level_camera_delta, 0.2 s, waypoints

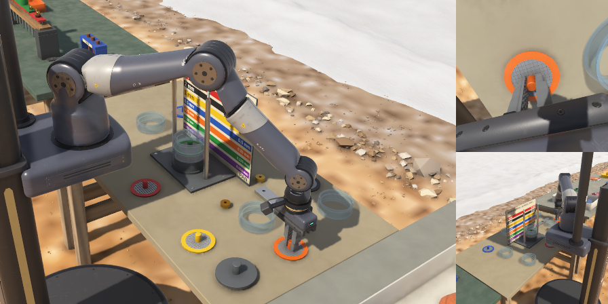R 214 956 1084, 0 100 0, -59 0 81, 15. Base. Camera 975, 3 53 85, 100 -5 0

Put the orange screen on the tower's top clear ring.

R496479503500500500492 B500500500
